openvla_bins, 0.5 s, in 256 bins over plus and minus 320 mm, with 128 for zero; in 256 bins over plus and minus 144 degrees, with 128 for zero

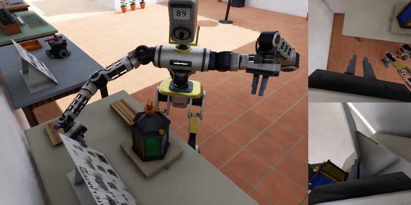R -328 203 940, 64 51 -57, -68 73 -11, 3. L 424 -42 830, -7 96 27, -55 -26 79, 20. Base. Camera 873, -1 -79 -62

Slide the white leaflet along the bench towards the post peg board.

114 117 143 128 128 128 0 128 128 128 128 128 128 47 128 128 128
